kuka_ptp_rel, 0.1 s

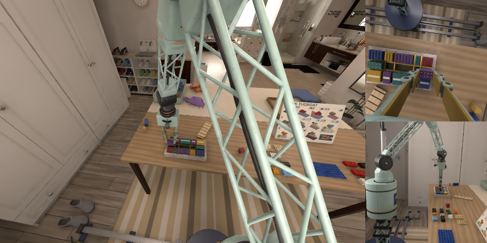R joints -33 39 116 0 25 -147, 600 376 109, 0 0 -100, 0 100 0, 45. Torso joints 147. Base. Camera 63 221 783, 73 10 -67, 13 -99 0

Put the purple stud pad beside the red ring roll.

PTP_REL {A1 0.12, A2 0.34, A3 0.11, A4 0.00, A5 -0.50, A6 -0.12}
GRIP(35.2)
